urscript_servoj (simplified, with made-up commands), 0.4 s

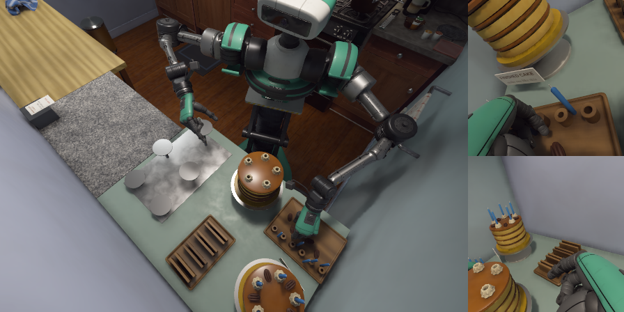R joints 99 101 -82 137 102 -39 56, 406 -193 277, 8 75 -65, 100 -8 3, 60, tips 15 -5 124, 15 98 125, 6 44 74, -10 40 66, -22 39 60. L joints 84 51 -90 94 54 -54 54, 596 198 45, 0 -6 -100, -100 3 0, 27, tips 15 -18 125, 15 -75 125, 6 -44 75, -10 -40 66, -22 -39 59. Torso joints 275. Base. Camera 824 11 887, -48 -13 -87, -28 96 1
right: servoj([1.7256, 1.7612, -1.4278, 2.3976, 1.7861, -0.6730, 0.9847])
right: rq_move(95)
right: set_thumb([0.015, -0.005, 0.124])
right: set_index([0.015, 0.098, 0.125])
right: set_middle([0.006, 0.044, 0.074])
right: set_ring([-0.010, 0.040, 0.066])
right: set_little([-0.022, 0.039, 0.060])
left: servoj([1.4580, 0.8924, -1.5750, 1.6466, 0.9505, -0.9371, 0.9486])
left: rq_move(184)
left: set_thumb([0.015, -0.018, 0.125])
left: set_index([0.015, -0.075, 0.125])
left: set_middle([0.006, -0.044, 0.075])
left: set_ring([-0.010, -0.040, 0.066])
left: set_little([-0.022, -0.039, 0.059])
set_torso([0.275])
set_base([0.000, 0.000, 0.0000])

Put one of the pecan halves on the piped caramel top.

right: set_thumb([0.015, -0.004, 0.124])
right: set_middle([0.006, 0.044, 0.073])
right: set_ring([-0.010, 0.040, 0.065])
left: servoj([1.4207, 0.8788, -1.5822, 1.6232, 0.9105, -0.9085, 0.9759])
left: rq_move(213)
left: set_thumb([0.015, -0.024, 0.125])
left: set_index([0.015, -0.066, 0.125])
left: set_middle([0.006, -0.044, 0.074])
left: set_little([-0.021, -0.039, 0.059])
set_base([0.000, 0.000, 0.0002])
